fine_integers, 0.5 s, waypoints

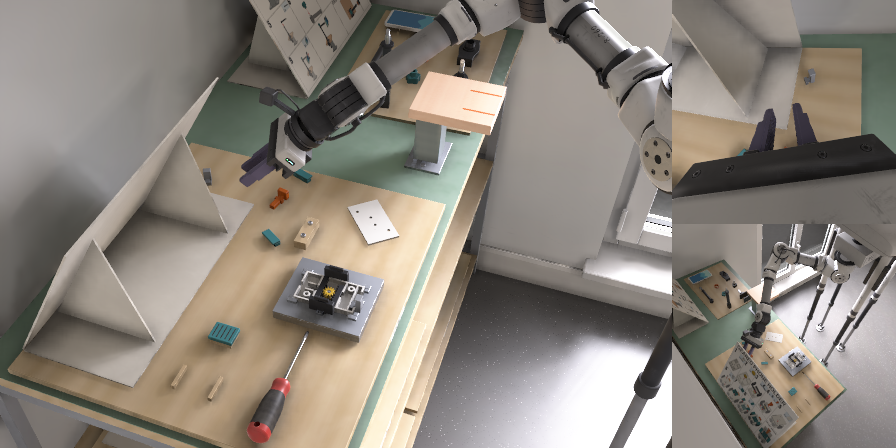R 915 13 933, 70 25 -67, 34 -94 0, 25. Base. Camera 402 960 1841, 25 -67 -70, -94 -34 0
91500,1276,93296,-27154,-4704,-11976,2503,0,0,0

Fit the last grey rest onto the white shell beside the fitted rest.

98547,-2300,91897,-26662,-5624,-11878,2503,-1,-1,-1
